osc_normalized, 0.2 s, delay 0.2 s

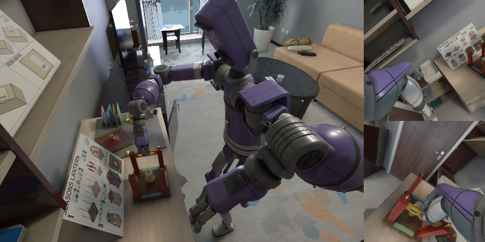R 463 23 182, 1 0 -100, 7 100 0, 1, tips 15 38 124, 21 53 124, 4 54 126, -10 40 66. L 300 500 462, 0 0 -100, -100 0 0, 96, tips 15 12 123, 21 -106 124, 4 -106 125, -13 -107 122. Base. Camera 414 689 893, -15 -76 -63, -97 23 -4

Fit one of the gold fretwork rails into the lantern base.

[0.001, -0.001, -0.185, 0.054, -0.007, 0.004, 0.99, 0.000, 0.000, 0.000, 0.000, 0.000, 0.000, 0.000, 0.000, 0.000, 0.000, 0.000, 0.000, 0.000, 0.000, 0.000, 0.000, 0.000, 0.000, -1.00, 0.000, 0.000, 0.000, 0.000, 0.000, 0.000, 0.000, 0.000, 0.000, 0.000, 0.000, 0.000, 0.000, 0.000, 0.000]
